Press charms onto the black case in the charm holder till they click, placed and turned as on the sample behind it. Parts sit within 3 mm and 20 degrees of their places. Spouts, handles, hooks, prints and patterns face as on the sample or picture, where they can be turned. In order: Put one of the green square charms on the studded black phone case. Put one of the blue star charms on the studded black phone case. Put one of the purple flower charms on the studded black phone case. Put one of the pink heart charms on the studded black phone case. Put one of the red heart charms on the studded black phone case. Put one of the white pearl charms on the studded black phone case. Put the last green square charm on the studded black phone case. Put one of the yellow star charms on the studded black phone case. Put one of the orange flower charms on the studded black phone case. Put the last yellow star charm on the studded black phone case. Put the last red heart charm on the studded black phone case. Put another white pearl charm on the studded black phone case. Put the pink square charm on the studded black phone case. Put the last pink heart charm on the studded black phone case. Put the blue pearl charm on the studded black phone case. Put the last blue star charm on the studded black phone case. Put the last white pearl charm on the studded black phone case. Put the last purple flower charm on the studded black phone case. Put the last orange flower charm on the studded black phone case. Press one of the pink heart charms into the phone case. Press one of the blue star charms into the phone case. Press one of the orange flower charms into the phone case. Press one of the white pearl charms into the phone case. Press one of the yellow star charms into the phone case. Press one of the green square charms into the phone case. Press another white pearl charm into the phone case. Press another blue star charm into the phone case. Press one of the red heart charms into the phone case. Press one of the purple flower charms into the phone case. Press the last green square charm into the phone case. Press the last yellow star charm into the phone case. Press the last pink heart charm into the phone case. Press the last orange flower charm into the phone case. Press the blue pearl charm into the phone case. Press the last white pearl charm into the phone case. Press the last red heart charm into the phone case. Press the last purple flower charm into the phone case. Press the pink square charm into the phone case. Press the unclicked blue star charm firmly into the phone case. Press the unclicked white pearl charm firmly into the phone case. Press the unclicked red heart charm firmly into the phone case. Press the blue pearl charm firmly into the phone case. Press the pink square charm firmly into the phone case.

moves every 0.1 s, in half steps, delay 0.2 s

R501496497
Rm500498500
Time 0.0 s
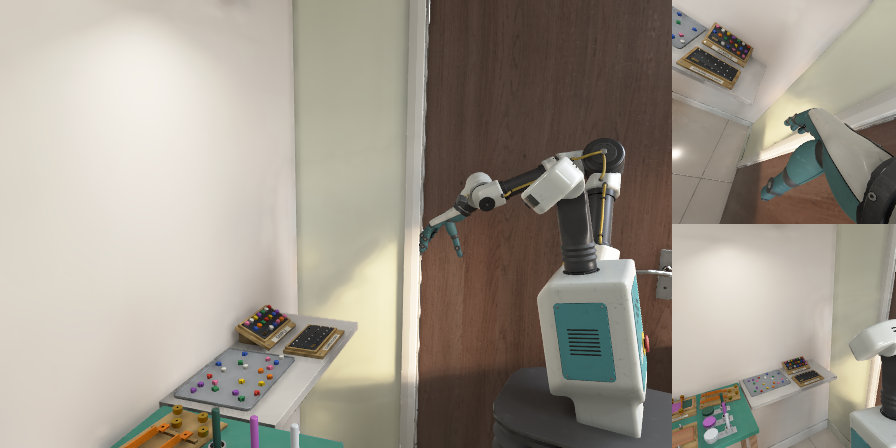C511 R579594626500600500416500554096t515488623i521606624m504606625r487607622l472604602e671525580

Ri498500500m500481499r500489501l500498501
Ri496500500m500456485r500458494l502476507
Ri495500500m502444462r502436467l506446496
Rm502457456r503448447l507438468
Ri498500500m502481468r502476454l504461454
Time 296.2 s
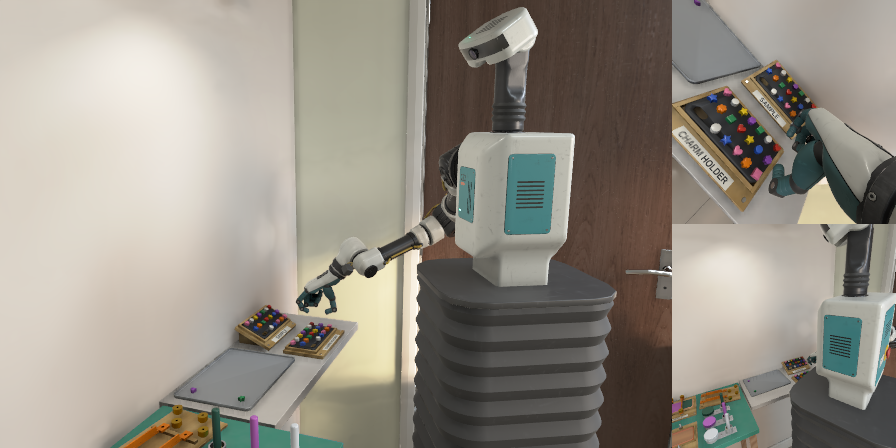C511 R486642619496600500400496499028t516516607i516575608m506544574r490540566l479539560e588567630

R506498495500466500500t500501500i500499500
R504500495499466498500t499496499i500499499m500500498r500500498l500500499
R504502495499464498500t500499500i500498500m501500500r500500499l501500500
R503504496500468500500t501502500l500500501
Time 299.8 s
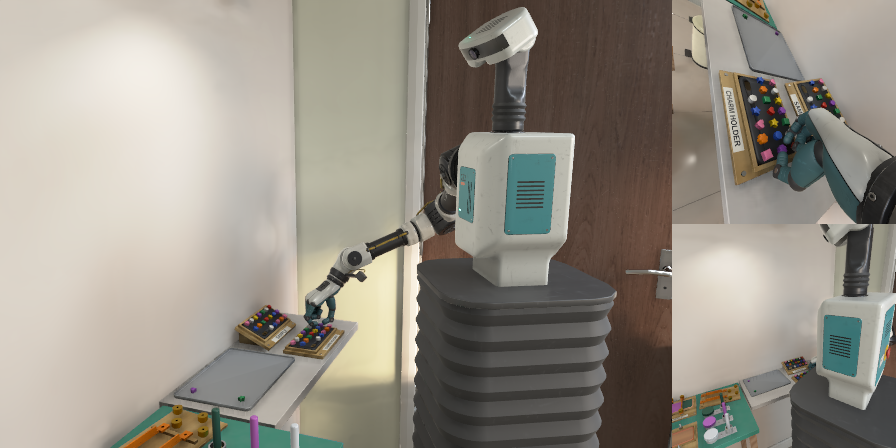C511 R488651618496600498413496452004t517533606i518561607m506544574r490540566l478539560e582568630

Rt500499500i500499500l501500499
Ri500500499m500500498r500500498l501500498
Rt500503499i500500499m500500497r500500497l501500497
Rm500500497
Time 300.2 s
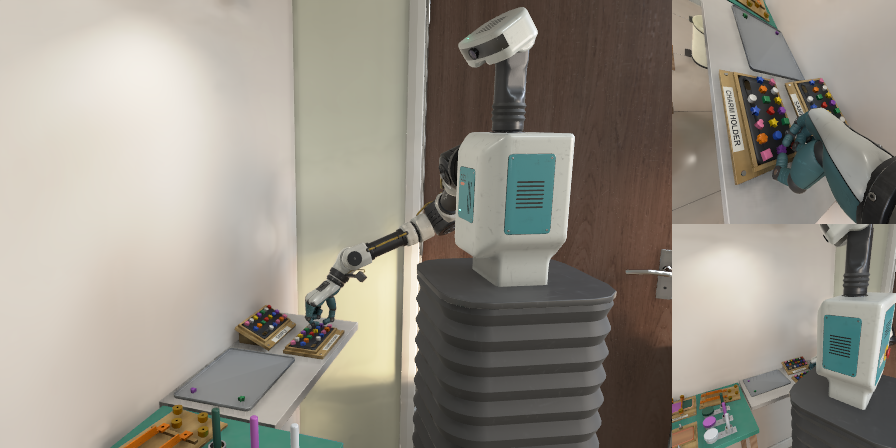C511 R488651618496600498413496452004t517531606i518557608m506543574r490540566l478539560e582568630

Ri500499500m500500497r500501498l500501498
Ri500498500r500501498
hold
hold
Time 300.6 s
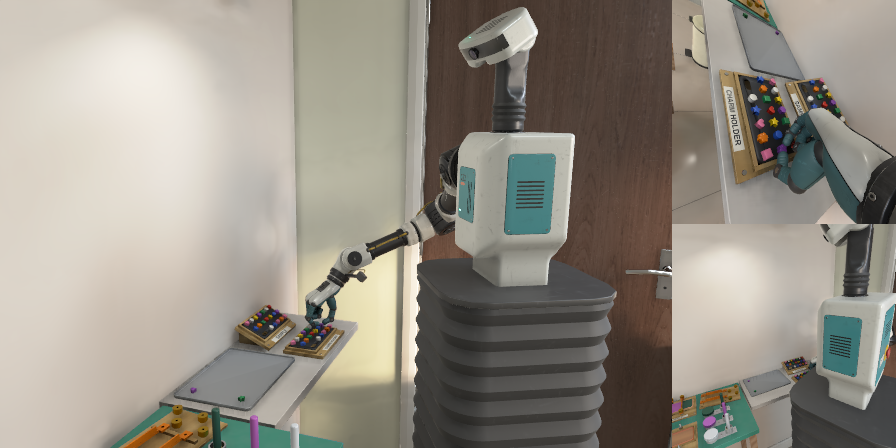C511 R488651618497600498413496452002t517533606i518558607m507544571r490540563l479539557e582568630

R499498498500502500500
hold
R501498497500506500500
R501498497502512499500
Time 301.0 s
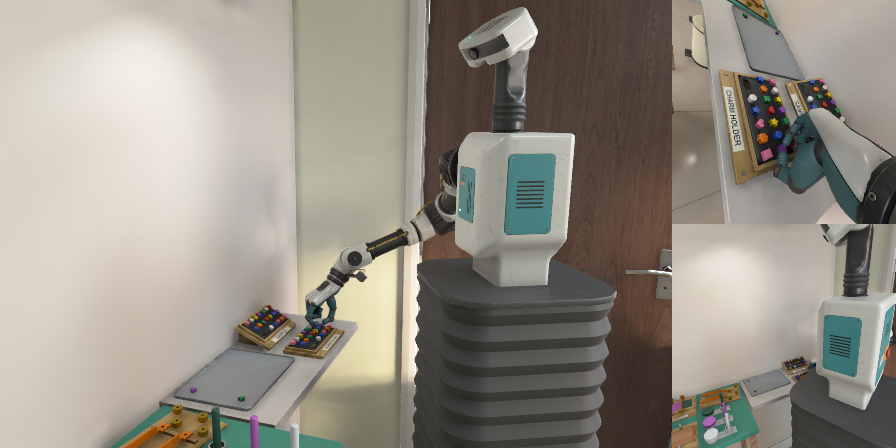C511 R488651618496600498412496452002t517533606i518558608m507544570r490541562l479540556e582568630

R501498497502516499500
R500498496500520500500
R498498496500524500500
R499498498500524500500
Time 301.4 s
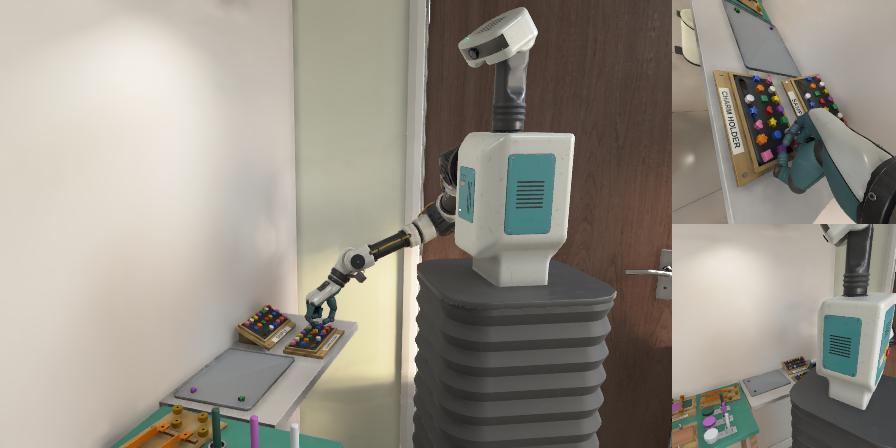C511 R488651618497600499409496458002t517533606i518558608m507544570r490541562l479540556e584568629

R499498498500520500500
R501498497500512500500
R501500497500506500500
hold
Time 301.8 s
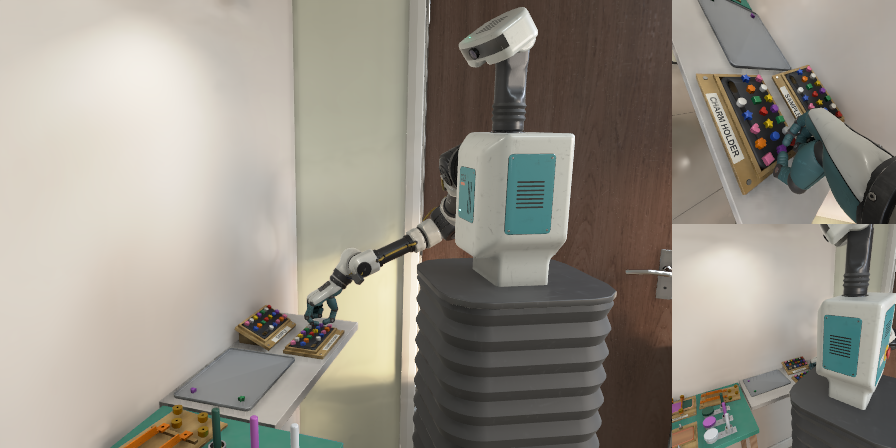C511 R488651618496600499404496473002t517533606i518558608m507544569r490541562l479540556e587571627

R499498498
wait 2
Ri500499499
R499496498i500499500
R499492498t500498500i500502500
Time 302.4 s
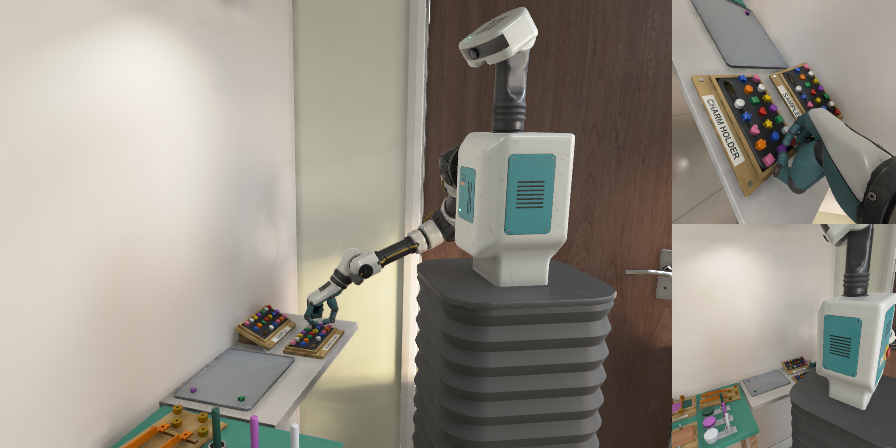C511 R488651618496600499403496476002t517533606i518558608m507544569r490541562l479540556e587572627

R499488498t500495500i500505500
R501482497t500493502i499507500m500500501r500500501l500500501
R500478496500502500500t500497501m500500503r500500502l500500502
R494472489501508502500m500500504
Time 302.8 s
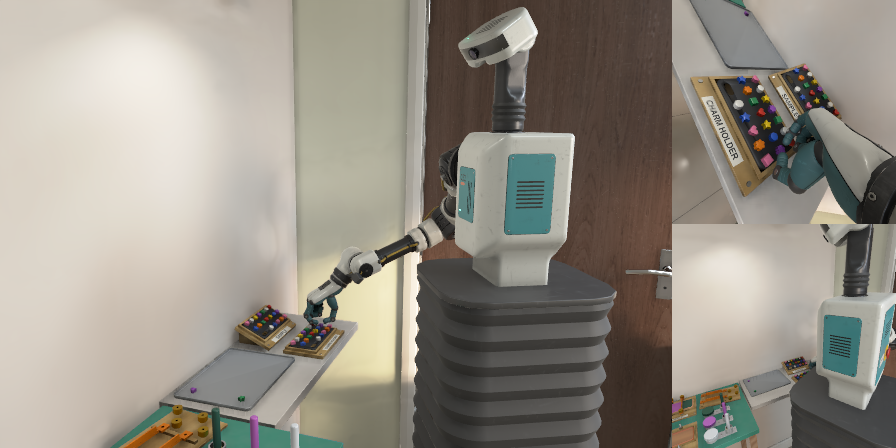C511 R489649618496600499403496476009t517529606i518562608m507544570r490541562l479540556e587569628

R492472480500512500500r500500502
R484474465502520499500r500500502l500500501
R477476451502526499500m500500501
R467480434500530500500
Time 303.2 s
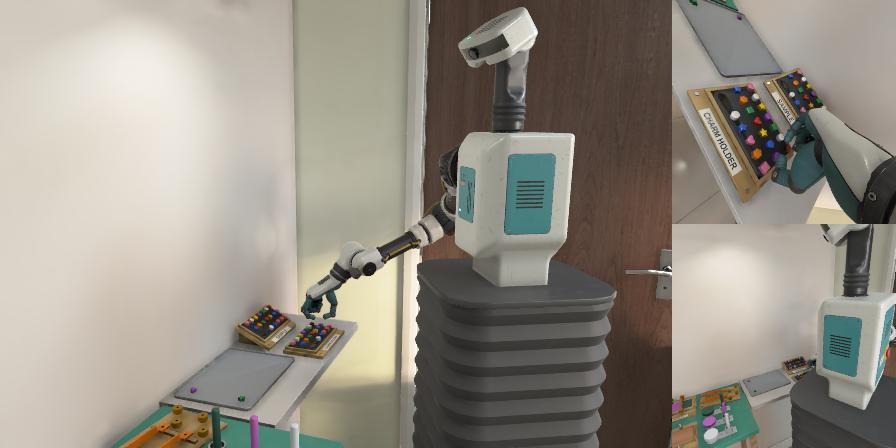C511 R487644615496600500401496484011t517528607i517565608m507543573r490541564l478540558e588570628

R460486424500532500500r500499501l500499501
R458492420500534500500
R459496422500534500500
R466498432500532500500l501500500
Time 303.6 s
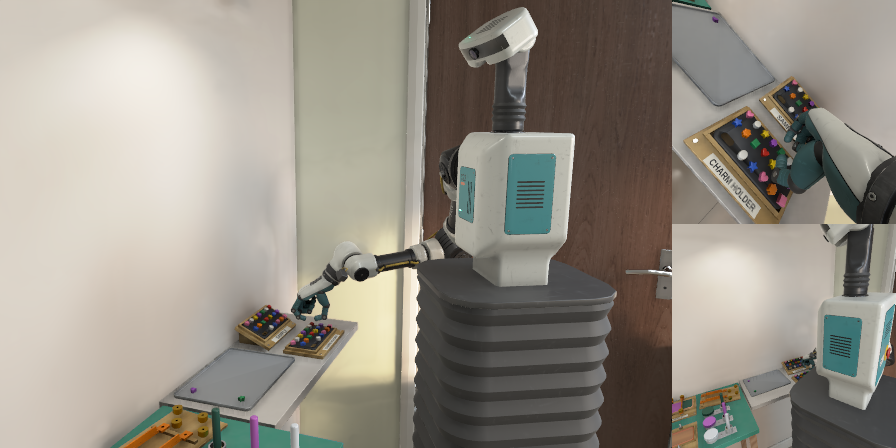C511 R481642603496600500400496504011t517528607i517565608m507543574r490540566l478540559e587586614

R472498442500532500500
R480498458502530499500
R487498471502524499500
R493498483500516500500
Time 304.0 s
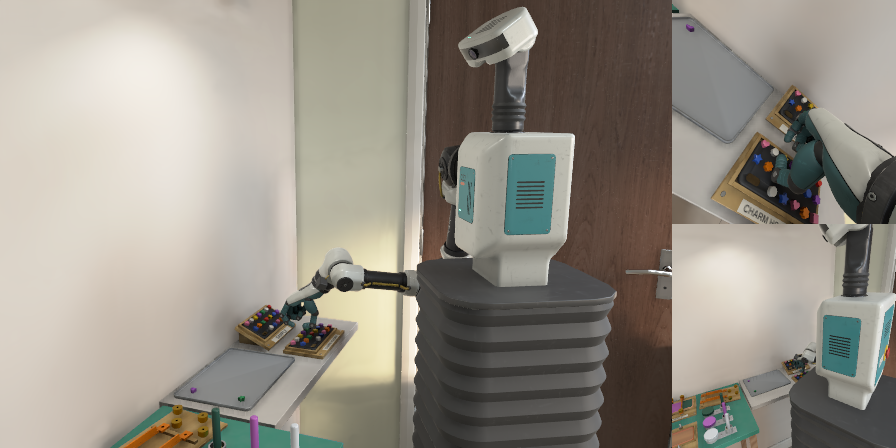C511 R474641590496600501404496527011t517528607i517565608m507543574r490540566l479539559e580603587

R495498491500510500500
R498498496
hold
R501498497
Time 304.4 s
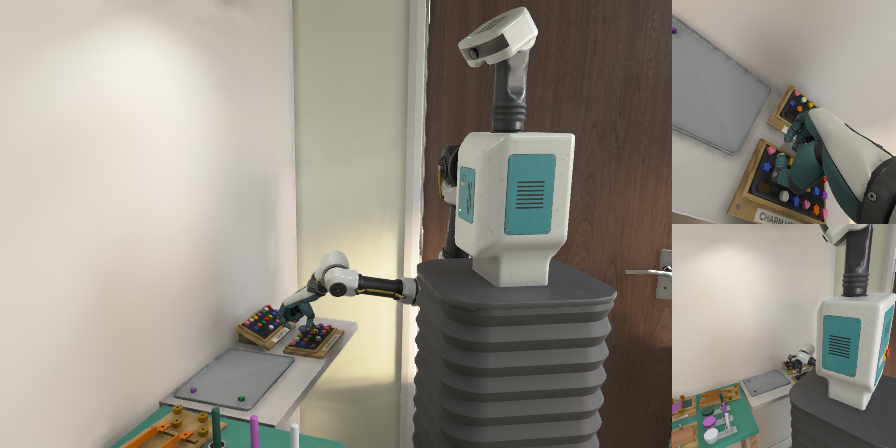C511 R472641587497600502407496538011t517528607i517565608m507543574r490540566l479539559e576606576

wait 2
Rt504502501i500503501m500500501
Rt525514502i498520508m499500514r500500505l500500501
Rt543532495i500545509m497529546r498510535l500499513
Rt544548482i503563495m497581545r494552554l492520540
Rt523556470i509557481m499602516r493595532l483562539
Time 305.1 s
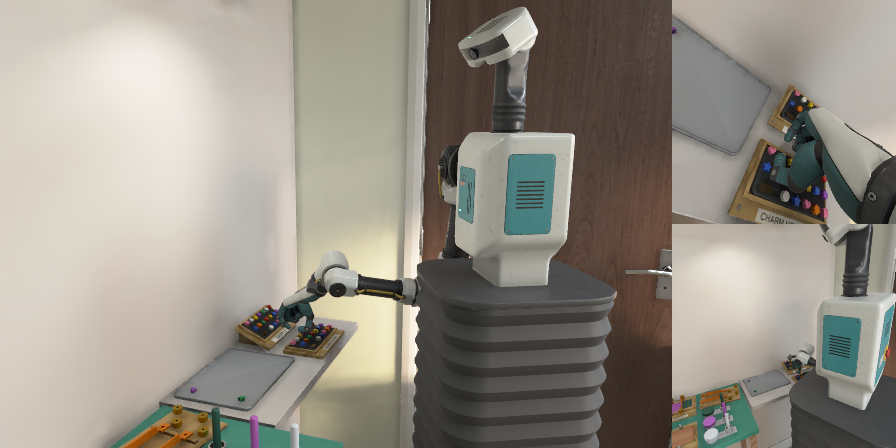C511 R472641587497600502407497538010t524531608i517570611m506543577r490540567l479539559e576606576

Rt497549468i509534481m501579487r494595497l478578515
Rt489530479i507512490m501535481r497559477l486561491
Rt490512491i502498502m500508494r500516489l496525487
Rt498495504i495476519m499481512r500496503
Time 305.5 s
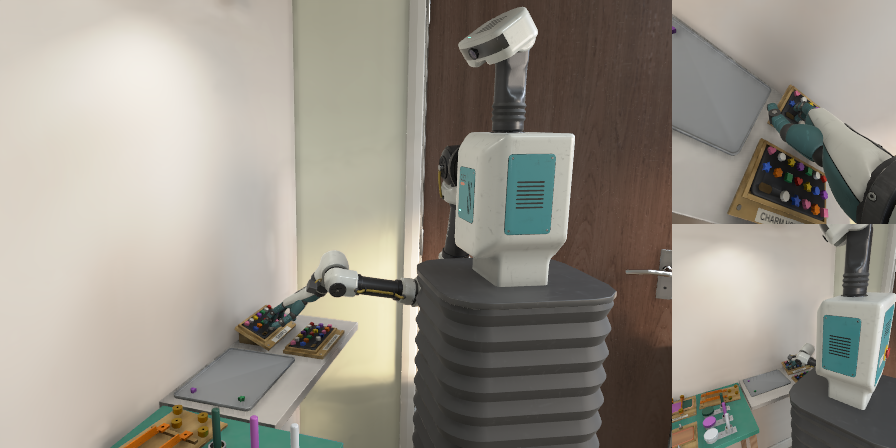C511 R472642587497600502407497538034t568590583i523639601m504639614r483624614l463591604e576606576

Rt495478513i491445529m499432515r502451521l502483509
Rt485464514i492420522m501403483r505411500l511442507
Rt471455504i497429507m503421456r507410463l517425479
Rt472462495i500458498m502462454r506446451l515443462
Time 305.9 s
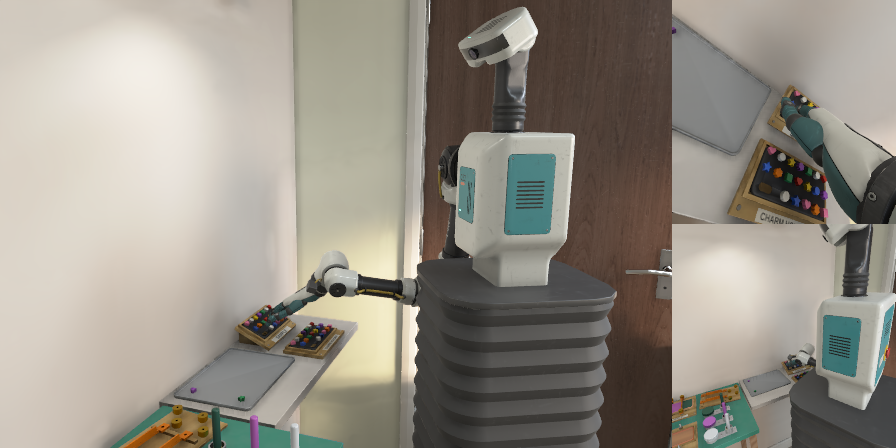C511 R472641587497600502407497538010t556596581i520619617m503623622r483629610l460613594e576606576

Rt480475495r503484466
Rt491489496i500499500m500499492l504497485
Ri500501500r500499494l501499494
R501500497500500504500t498499498i500498499r500501495l500500495
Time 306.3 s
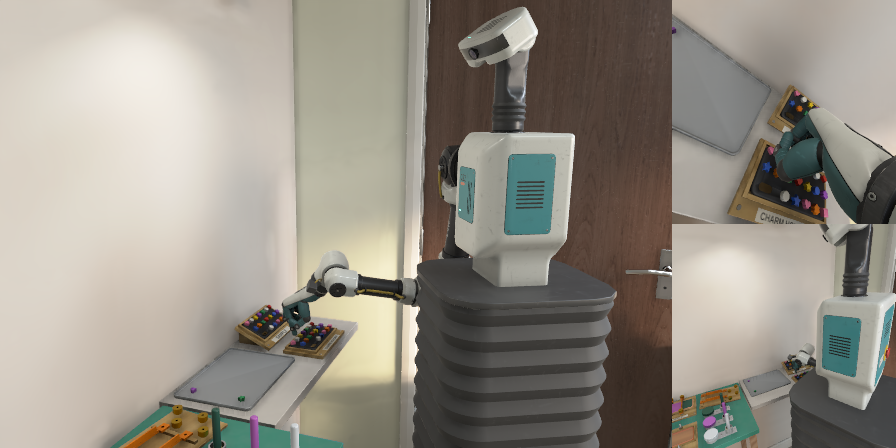C511 R472641587497600502407497538000t529549585i517548625m506544577r490540573l477539567e576606576

R501504497498500510500t499499499
R504506498498500517500t497499498i500499500l500501498
R504508498498500522500
R505508497498500522500
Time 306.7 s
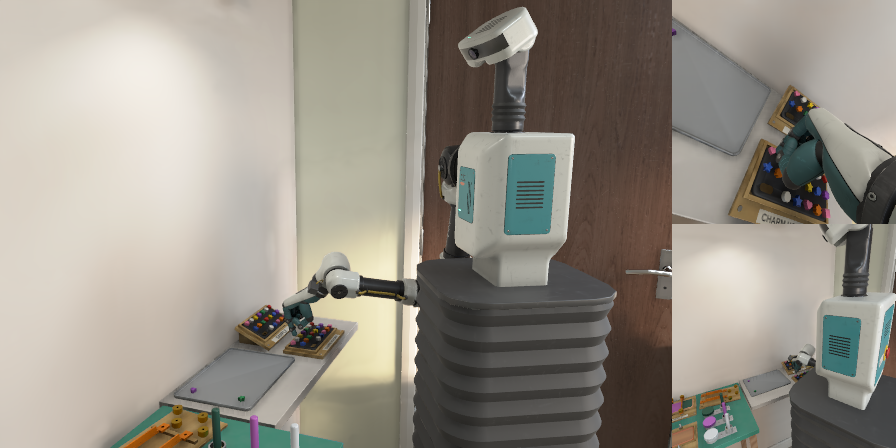C511 R472642586494600501408494538000t523545582i517548624m506544575r490540567l478538560e578606576

R503506496499500514500
R501504497499500507500
R499504498499500503500
R499504498
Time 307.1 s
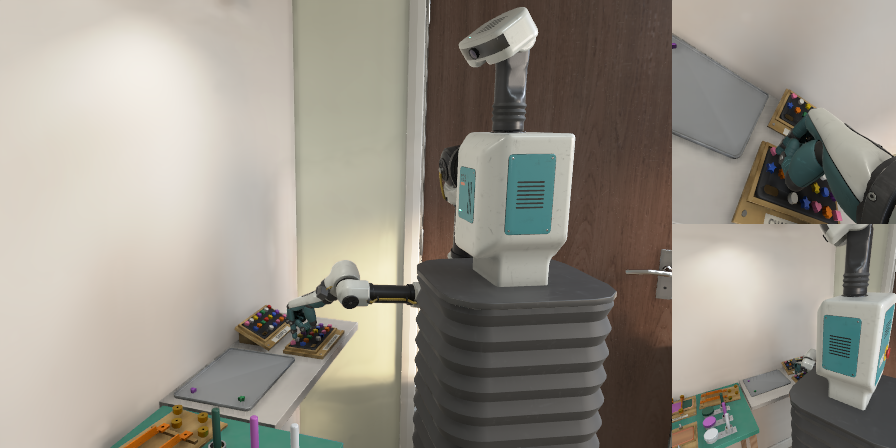C511 R473644586481598500409482538000t521544580i517547624m506544575r490540566l478539559e584606577

Ri500501500
hold
Ri500501500
hold
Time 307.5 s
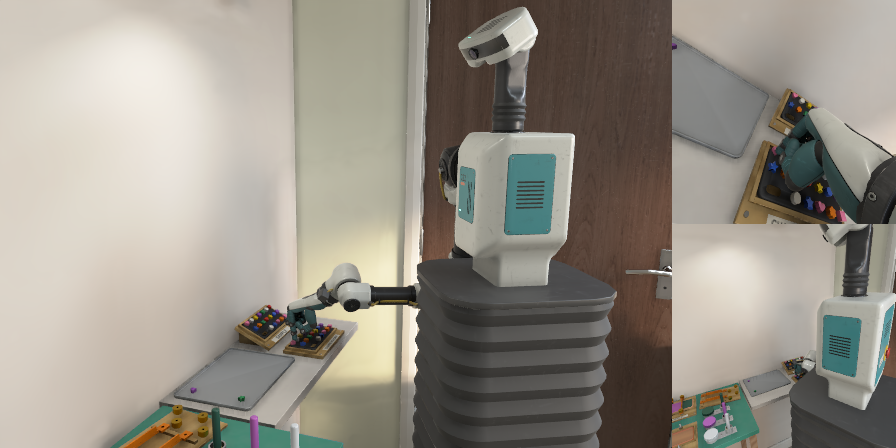C511 R473645586480598499409481538000t521544580i517547624m506544575r490540566l478539559e585606577

R499498498i500502501
R500502500
R501510502
R504518503
R506528503
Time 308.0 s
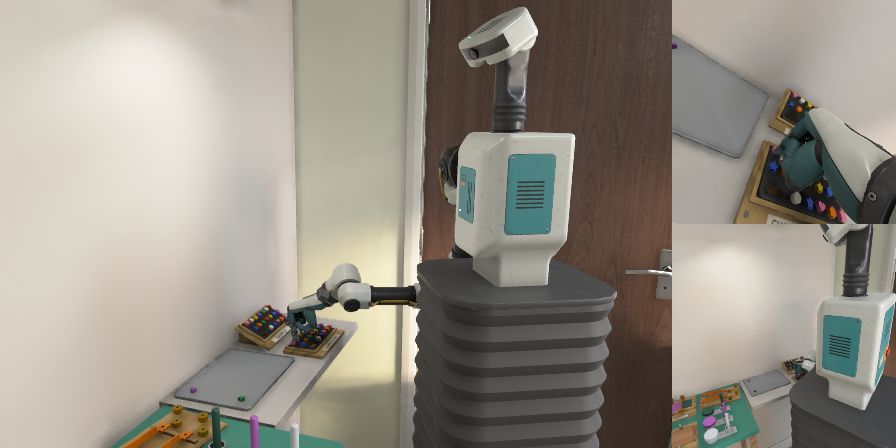C511 R473645586480598499409481538000t521544580i518547624m506544575r490540566l478539559e585606577

R507534505i499502501
R507538505i499503501
R506532503
R507526501i499505501
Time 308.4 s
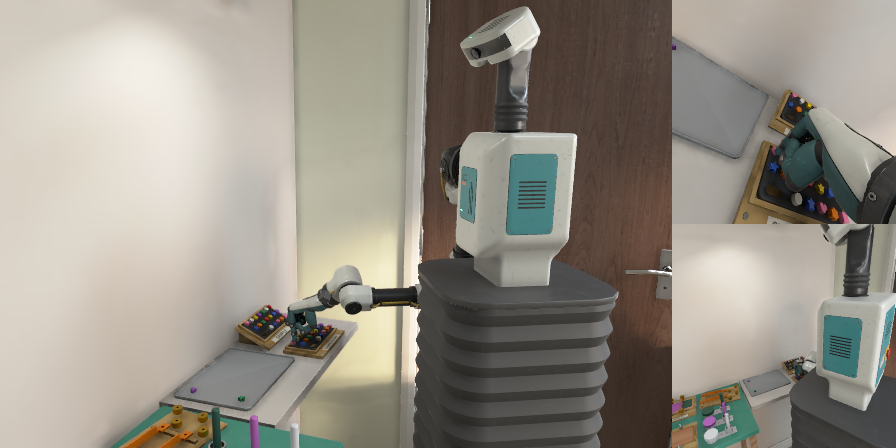C511 R472646587477597499410479537000t521544580i518546624m506544575r490540566l478539559e585605577

R506514499
R503502496
R503494496i498505502
R506486495i499504501
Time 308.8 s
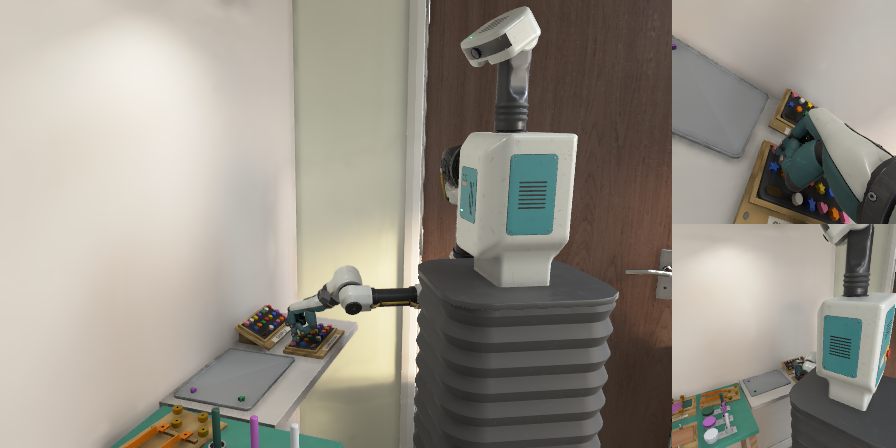C511 R472646587478597499410480538000t521544580i518546624m506544575r490540566l478539559e585605577

R515484490i498505501
R525486487i500499500
R529492487
R526498489
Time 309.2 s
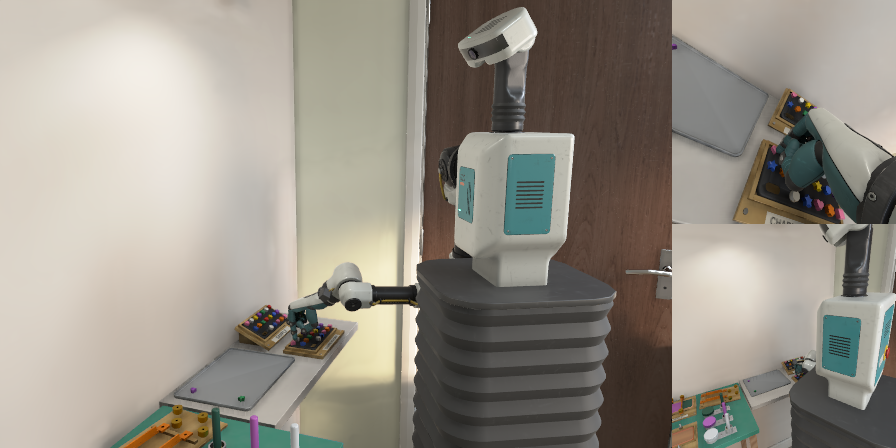C511 R474644586479598499409481538000t521544580i517550625m506544575r490540566l478539559e586605577

R519504492
R509508495
R502510499
R500512500
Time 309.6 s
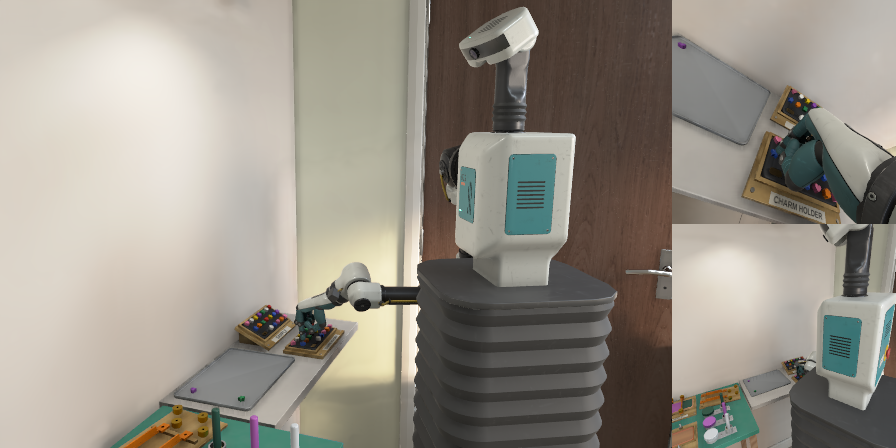C511 R479644584479598499409481538000t521544580i517548625m506544575r490540566l478539559e591605575

R501518502
R504528503
R506534503
R509538504
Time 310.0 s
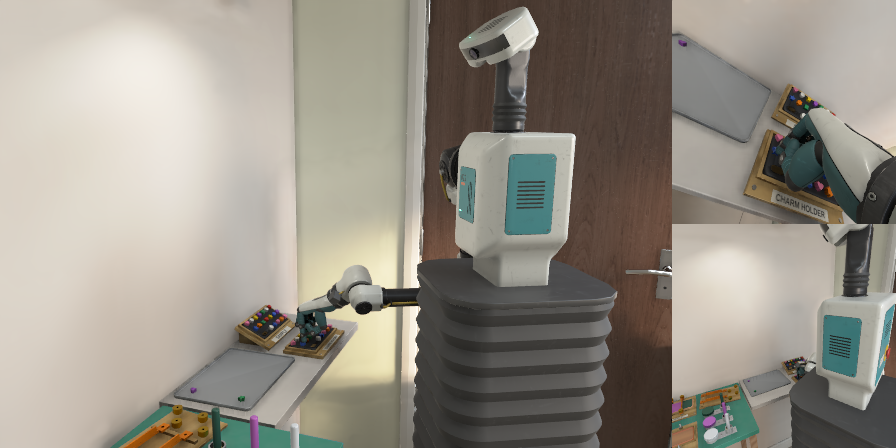C511 R479646584478598499410480538000t521544580i517547624m506544575r490540566l478539559e592605575

R506532503
R505526502i499503501
R504514498i499504501
R503504496
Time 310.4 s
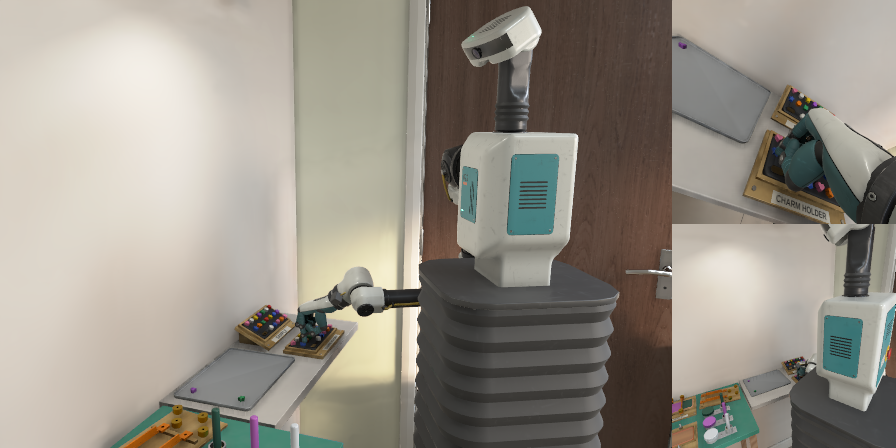C511 R479646585476597499410478537000t521544580i518546624m506544575r490540566l478539559e592605576

R503496496i499504501
R502490499i499504502
R504488507i499505502
R506488515i500498500
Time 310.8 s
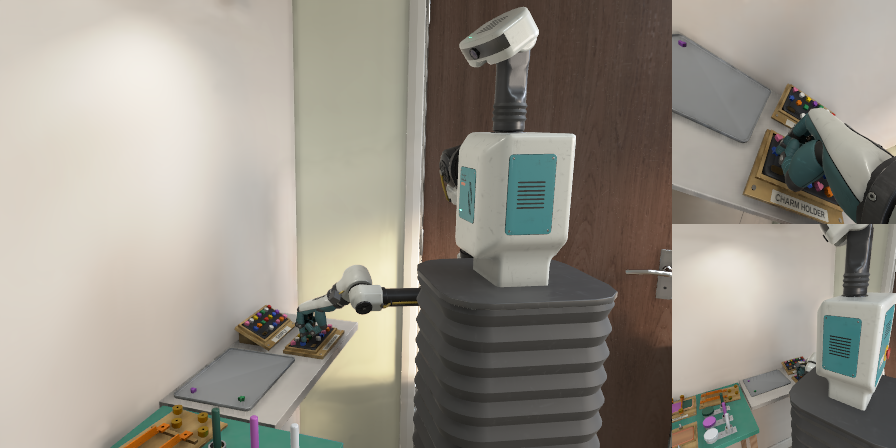C511 R479645584479598499409481538000t521544580i517548624m506544575r490540566l478539559e592605576

R507492521
R507496521i501496499
R505502513
R503506505
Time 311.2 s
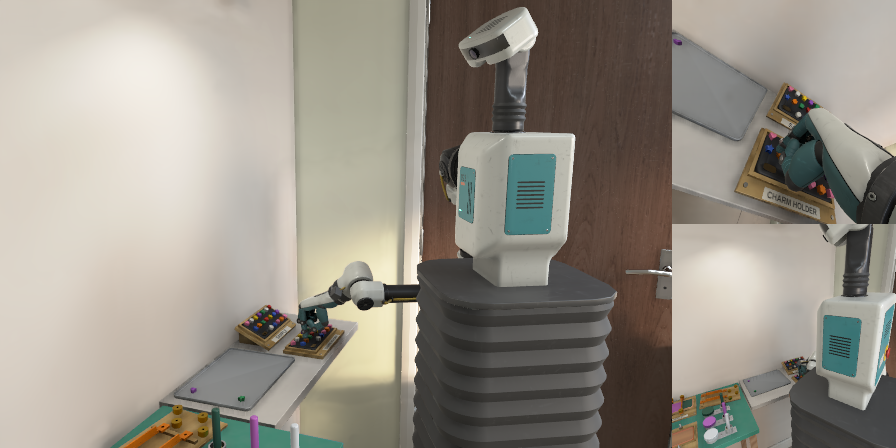C511 R481644588479598499409481538000t521544580i517549625m506544575r490540566l478539559e593604580

R500508500
R500512500
R501518502
R505526504
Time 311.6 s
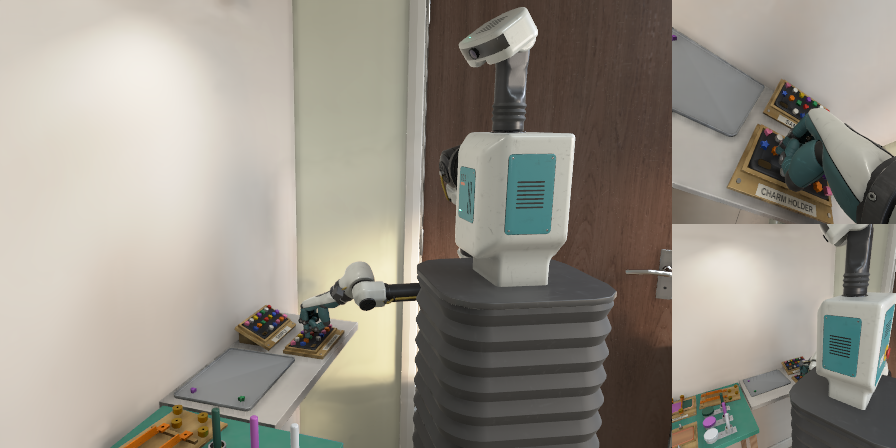C511 R482645590479598499409481538000t521544580i517548625m506544575r490540566l478539559e594603583

R506532503
R506536503i499502501
R506532503i499503501
R505524502
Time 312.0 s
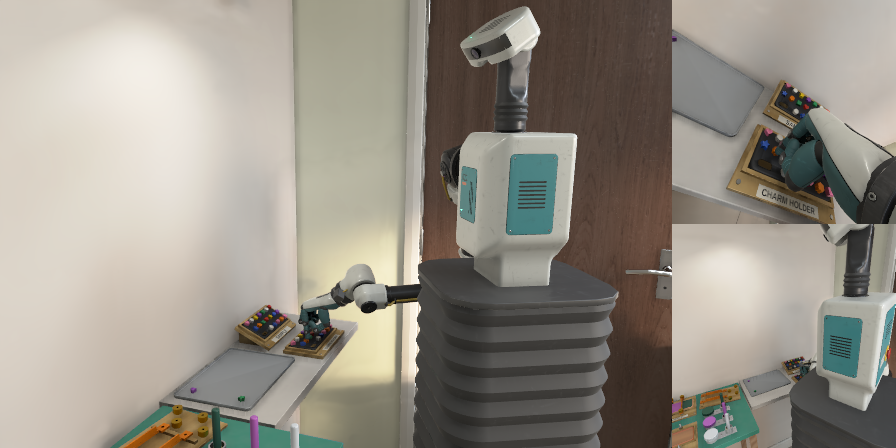C511 R481646590477597499410479537000t521544580i518546624m506544575r490540566l478539559e594602583

R504512500
R502502499i499504501
R501494497
R496488497i499504501
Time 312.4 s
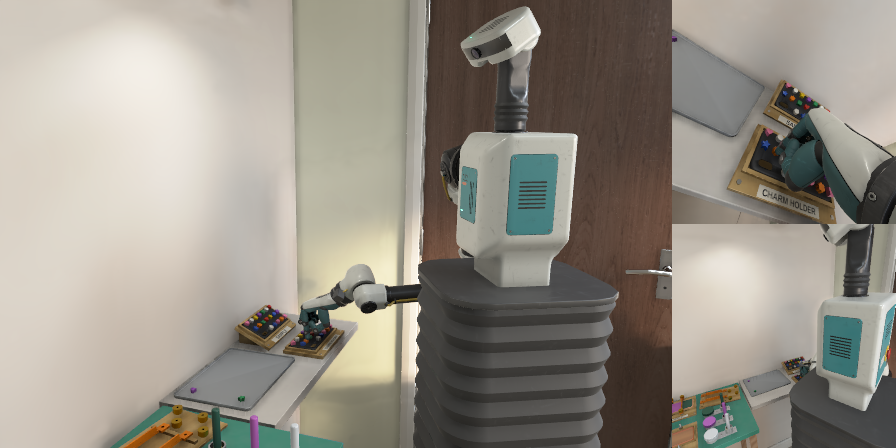C511 R481646590478597499410480538000t521544580i517546624m506544575r490540566l478539559e594602583

R484484499i499503501
R474486502i500502501
R470492507i500501500
R472498508i500499500
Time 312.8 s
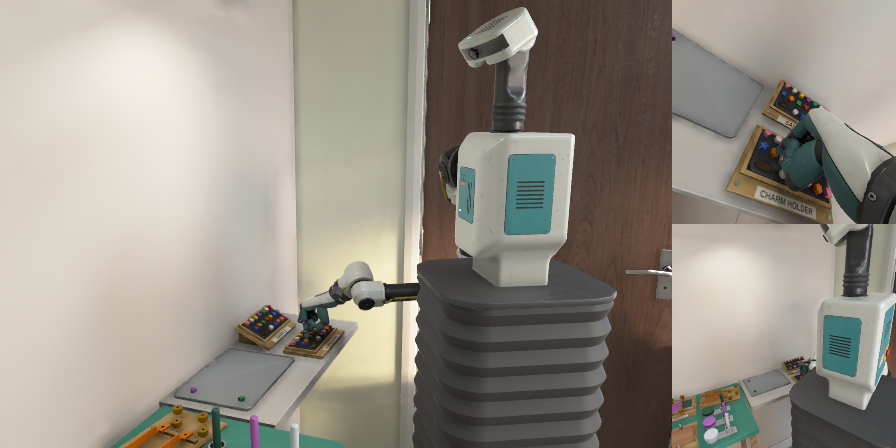C511 R480644590479598499409481538000t521544580i517548624m506544575r490540566l478539559e593603583

R480502506
R491506500
R499510498
R502512499
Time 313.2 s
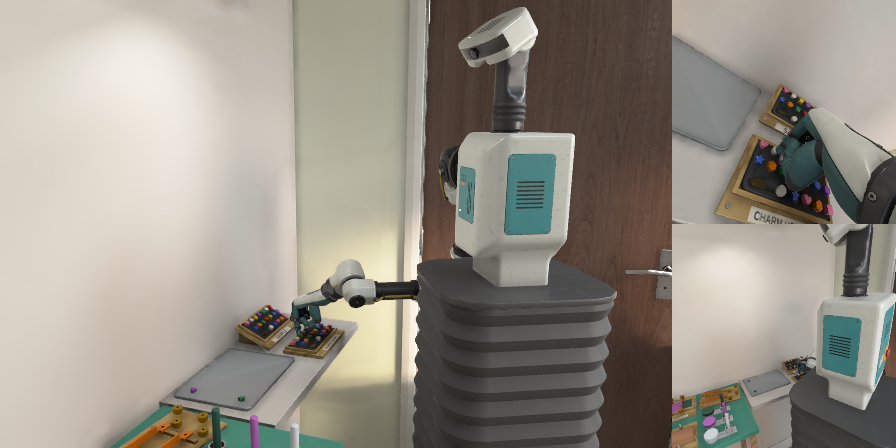C511 R475644592480598499409481538000t521544580i517548625m506544575r490540566l478539559e587603584

R504518503
R505528504
R507534505
R509538504
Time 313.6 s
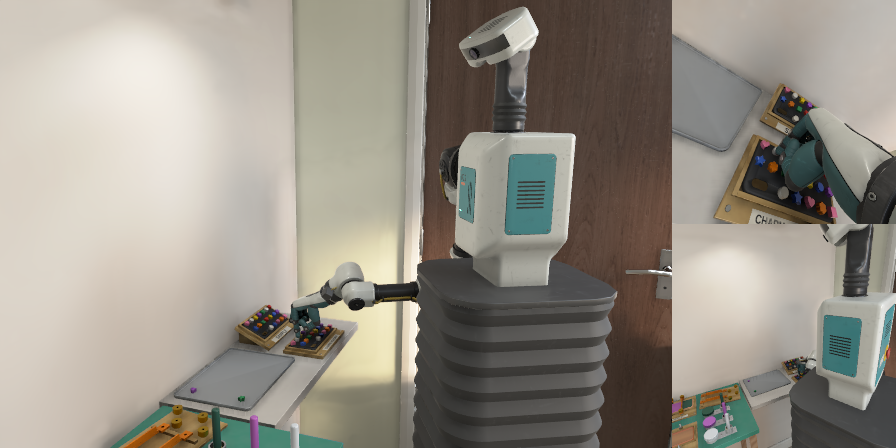C511 R474646592478598499409480538000t521544580i517547624m506544575r490540566l478539559e587603584

R509534504
R508526503
R506514499i500502501
R504504498i500503501
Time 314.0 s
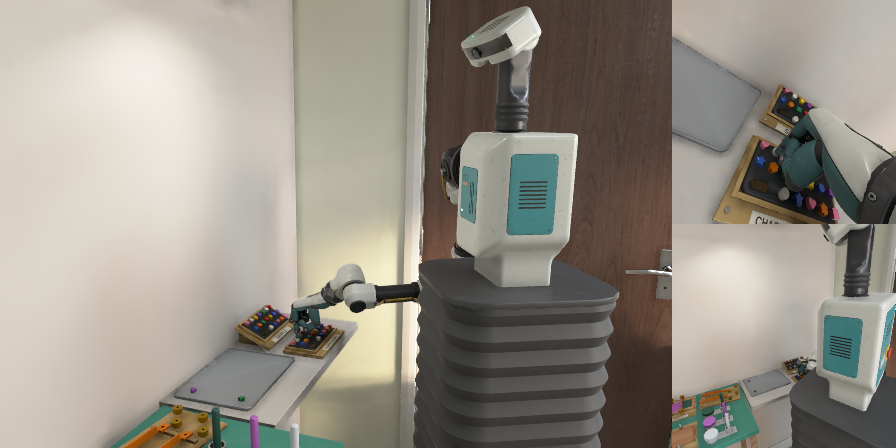C511 R474646592476597499410478537000t521544580i517546624m506544575r490540566l478539559e587603584

R503494496
R502488499i499502501
R504484507
R507486517i500501500
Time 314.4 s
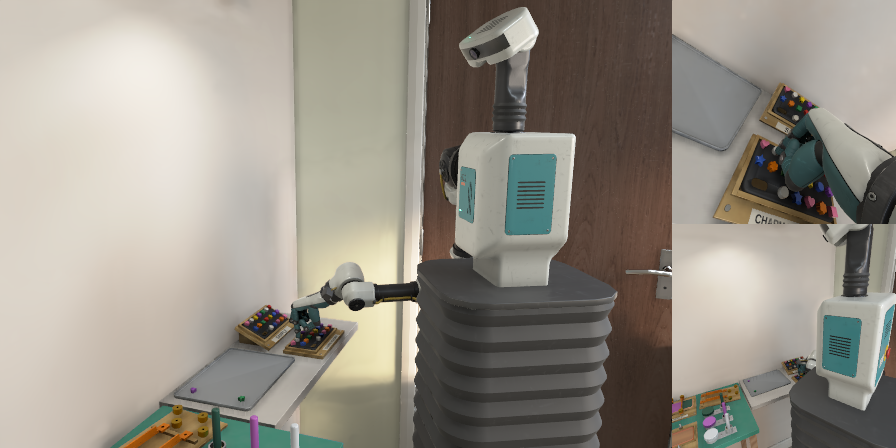C511 R475646592479598499409481538000t521544580i518547624m506544575r490540566l478539559e587603584

R508492520i500499500
R507498521
R505504513
R503506505
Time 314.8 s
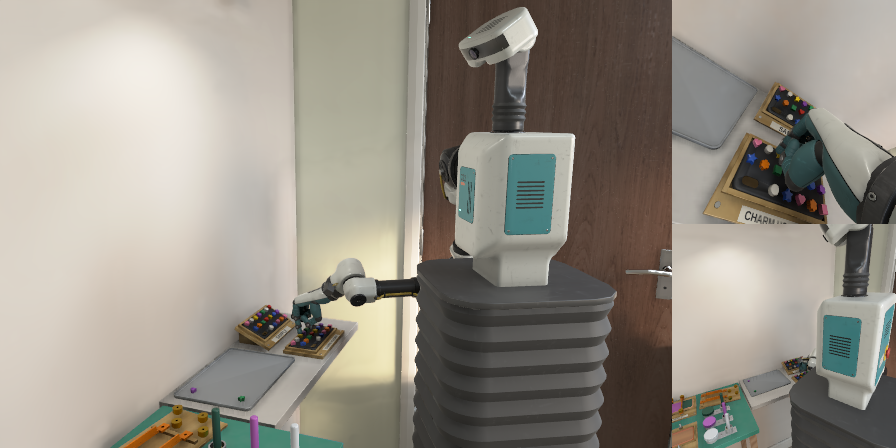C511 R476644595479598499409481538000t521544580i517548625m506544575r490540566l478539559e588602589

hold
hold
hold
hold
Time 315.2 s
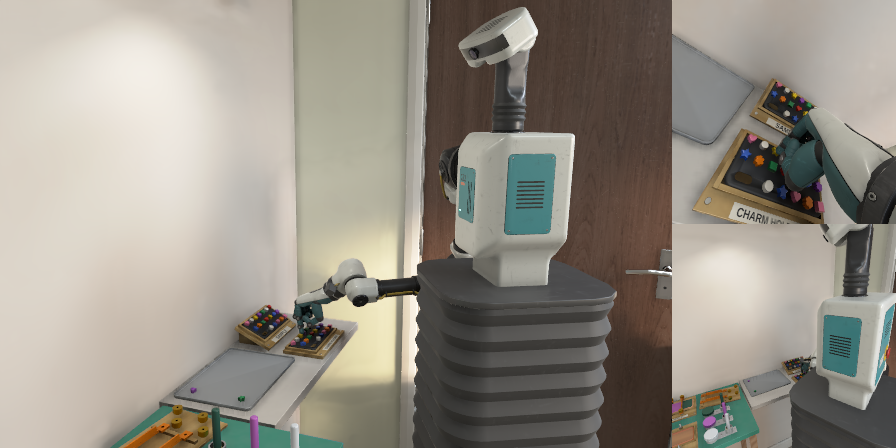C511 R477645597479598499409481538000t521544580i517548624m506544575r490540566l478539559e589601591

R499504498
R500510500
R501518502
R505528504500500500500
R505534506
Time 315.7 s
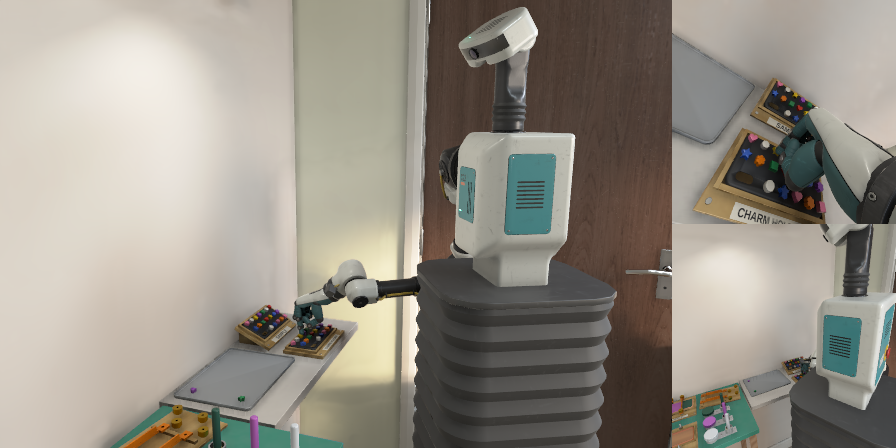C511 R477646597479598499409481538000t521544580i517547624m506544575r490540566l478539559e589601591

R507536505
R507532505i499503501
R506524503i499504501
R504514500
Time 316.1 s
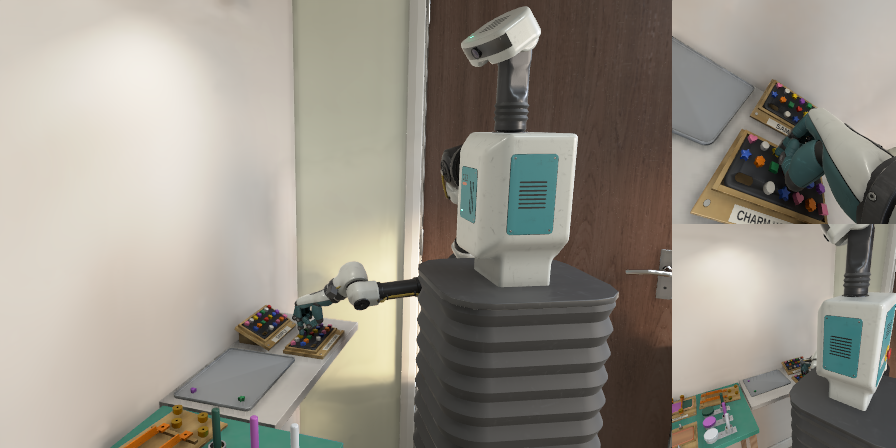C511 R476646598476597499410478537000t521544580i518545623m506544575r490540566l478539559e589600591

R504502498
R503496496i499505502
R504488495i499506502
R513486491
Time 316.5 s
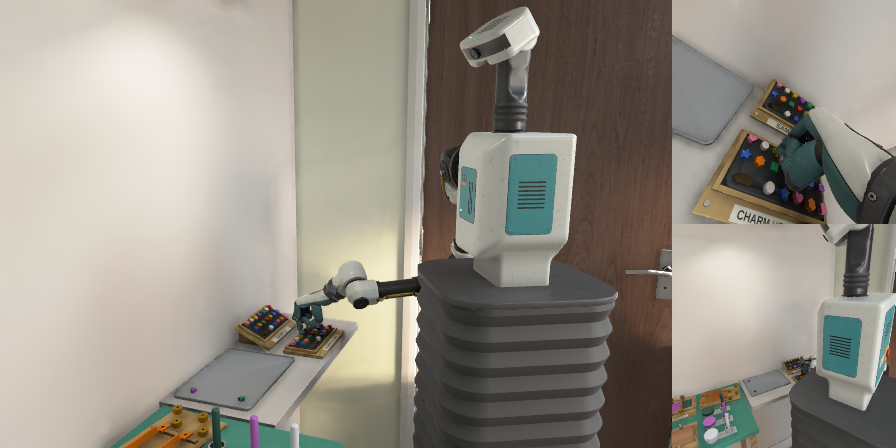C511 R476646598478598499410480538000t521544580i517547624m506544575r490540566l478539559e589600591

R525486487i500498499
R529492487i500498499
R527496488i500499500
R517504493
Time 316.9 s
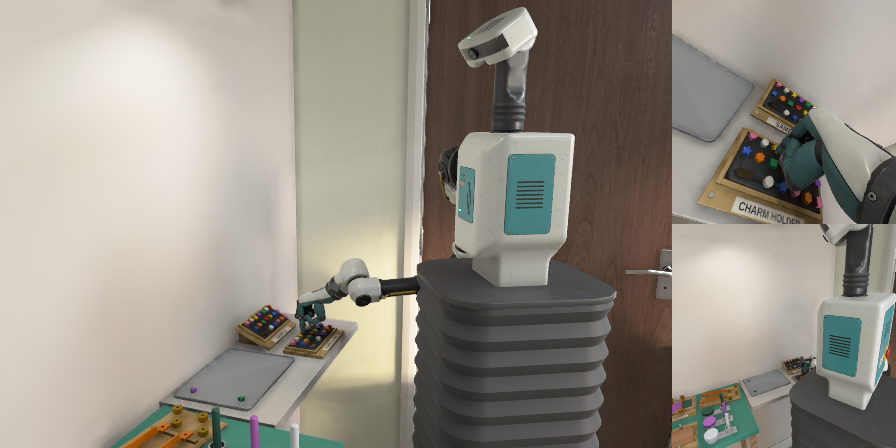C511 R479644597479598499409481538000t521544580i517549625m506544575r490540566l478539559e592600591

R507508496
R502510499
R502512499
R503518501
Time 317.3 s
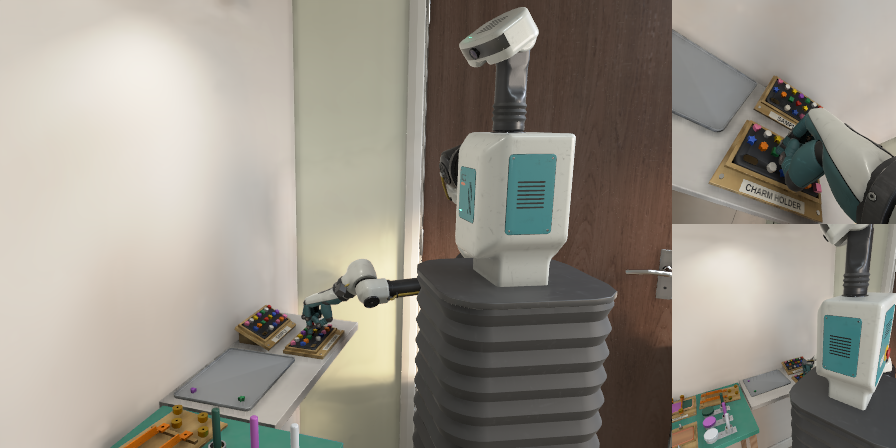C511 R483645595479598499409481538000t521544580i517548625m506544575r490540566l478539559e596599591

R504526503
R505532504
R505534506
R506530503
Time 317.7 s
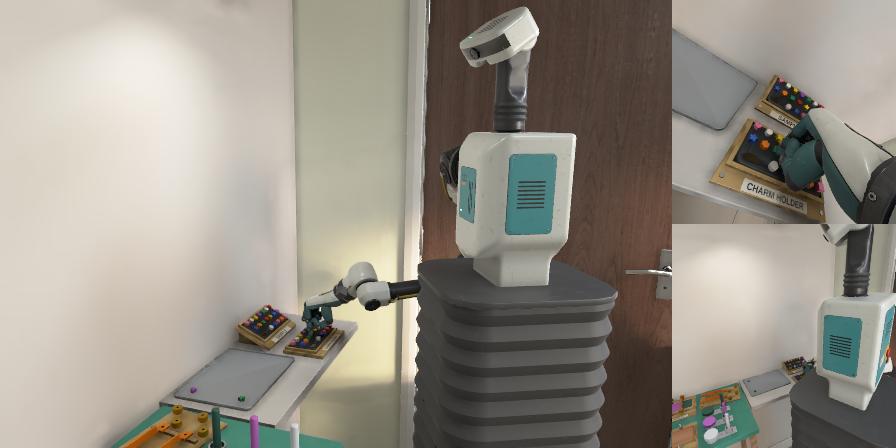C511 R483646595477597499410479537000t521544580i517547624m506544575r490540566l478539559e596599590

R505524502i500503501
R504514500
R503502496
R502496495i499502501
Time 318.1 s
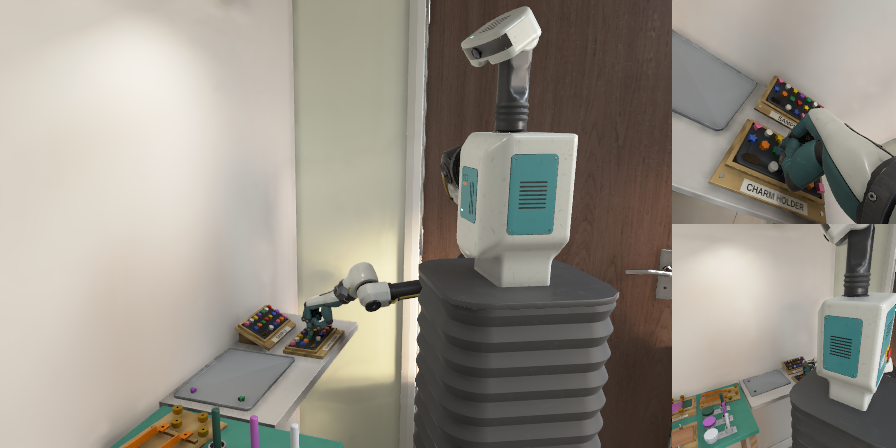C511 R483646595477597499410479537000t521544580i517546624m506544575r490540566l478539559e596599591

R502488495
R511484492
R523486488
R529494487i500501500
